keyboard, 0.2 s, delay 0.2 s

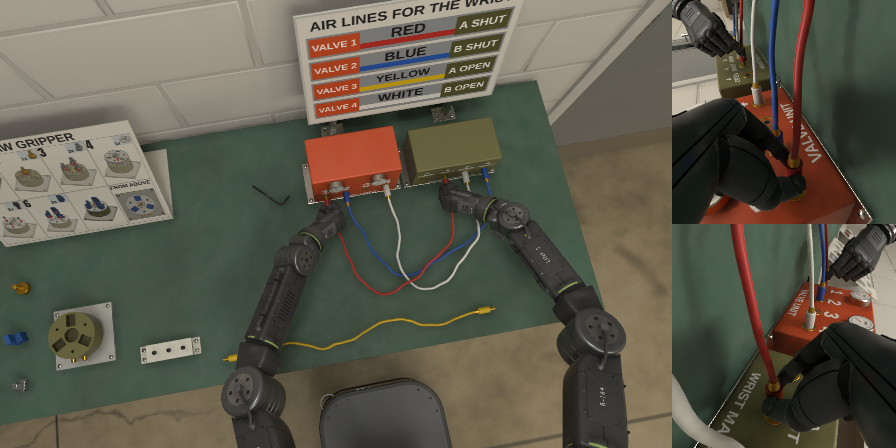R 274 1206 383, -15 59 80, -98 0 -18, 3, tips 14 28 104, 14 50 106, 6 38 52, -8 36 47, -18 35 42. L -18 1205 331, -15 59 80, -98 -1 -18, 3, tips 13 -28 104, 13 -50 105, 5 -38 53, -8 -36 47, -18 -35 43. Base. Camera 1263, 0 97 23, 100 0 0

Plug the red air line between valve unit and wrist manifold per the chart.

R> r1 x3 thumb 3 6 -3 index 1 -5 -3 L> x3 thumb 1 -5 -3 index 1 6 -4
